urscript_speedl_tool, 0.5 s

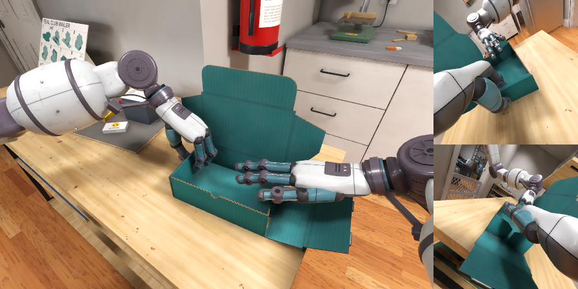R 134 413 299, -35 93 13, -84 -38 38, 31, tips 71 129 92, 39 173 123, 5 187 129. L -76 400 435, 4 100 -1, -91 4 41, 4, tips 22 -48 152, 30 -71 153, 6 -73 153. Base. Camera 441, -2 62 79, 100 3 0

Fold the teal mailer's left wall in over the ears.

speedl(in_tool([0.050, 0.146, -0.147, 0.42, -0.24, 0.03]), a=5) # right
rq_move(181) # right
set_thumb([0.002, 0.000, 0.000]) # right
set_index([-0.002, 0.003, -0.002]) # right
set_middle([0.001, 0.001, -0.003]) # right
speedl(in_tool([0.000, 0.000, 0.000, 0.00, 0.00, 0.00]), a=5) # left
rq_move(255) # left
set_thumb([0.000, 0.000, 0.000]) # left
set_index([0.000, 0.000, 0.000]) # left
set_middle([0.000, 0.000, 0.000]) # left
set_base([0.000, 0.000, 0.000])
